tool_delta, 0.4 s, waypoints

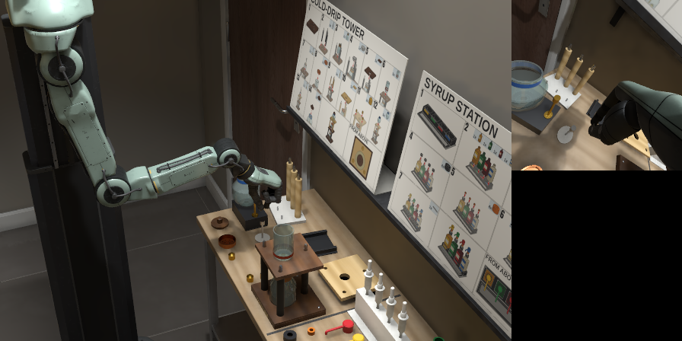R 13 1365 1948, 0 100 0, 93 -1 37, 0, tips 19 45 148, 22 64 150, 8 53 88, -13 48 78. Base. Camera 1520, -1 54 84, 100 1 0

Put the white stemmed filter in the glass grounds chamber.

R523504533501500500515t500487500i498516499m500500502r500500502 B500500500
